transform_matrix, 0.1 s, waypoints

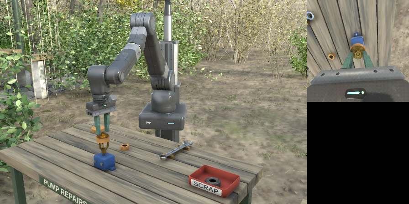R 652 -167 162, 0 0 -100, 83 -56 0, 32. Base. Camera 1723 226 570, -95 -16 -25, -17 99 -1
matrix: 0.563 0.826 0.002 0.652 0.826 -0.563 0.001 -0.167 0.002 0.000 -1.000 0.162; gripper: 0.032
base: 0.000 0.000 0.000

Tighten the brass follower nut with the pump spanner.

matrix: 0.465 0.885 -0.016 0.642 0.885 -0.465 0.017 -0.148 0.008 -0.022 -1.000 0.177; gripper: 0.042
